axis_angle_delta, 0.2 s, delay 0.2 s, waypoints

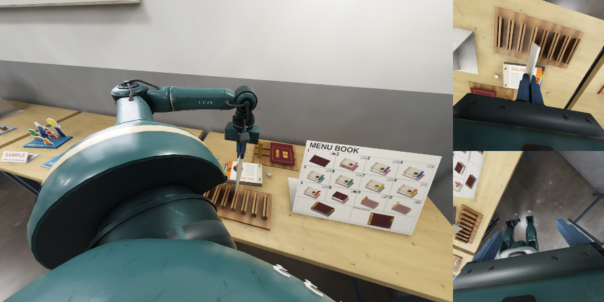R 375 -182 457, 0 0 -100, 0 -100 0, 110. L 337 404 229, 0 -1 -100, -69 72 -1, 2. Base. Head 59 40. Camera 73 73 602, 40 65 -64, 86 -52 0

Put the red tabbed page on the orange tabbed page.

right position: 0.0 0.0 0.0
left position: 4.1 3.2 1.0; rotation: 0.62 -0.78 0.04 0.5; gripper: 0.0
base: 0.0 0.0 0.0
head: -0.1 0.0
